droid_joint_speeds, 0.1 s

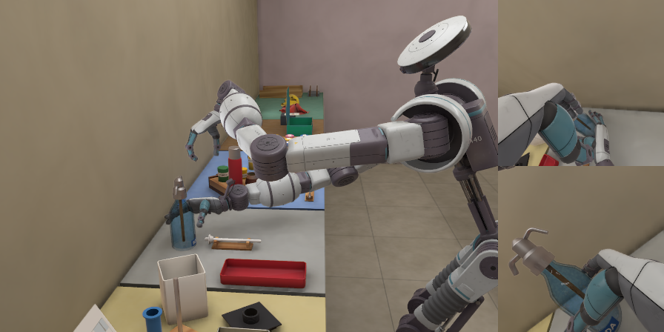R joints 78 -8 -62 43 111 -11 13, 878 411 101, -6 97 -23, 100 6 0, 119, tips 21 -14 152, 30 130 154, 6 130 155. L joints 104 33 -64 83 39 -115 92, 873 263 328, 0 0 -100, -48 -88 -1, 75, tips 22 -10 153, 30 -105 155, 6 -106 154. Torso joints 467. Base. Camera -212 1682 848, 50 -81 -31, -85 -52 -3

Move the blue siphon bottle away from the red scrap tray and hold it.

[0.01, -0.15, 0.08, -0.24, 0.34, -0.05, -0.46, 0.00, 0.000, 0.000, 0.000, 0.000, 0.000, 0.000, 0.000, 0.000, 0.000, 0.00, 0.01, 0.00, 0.00, 0.00, 0.01, 0.00, 0.37, 0.000, 0.000, 0.000, 0.000, 0.000, 0.000, 0.000, 0.000, 0.000, 0.001, 0.000, 0.000, 0.00]
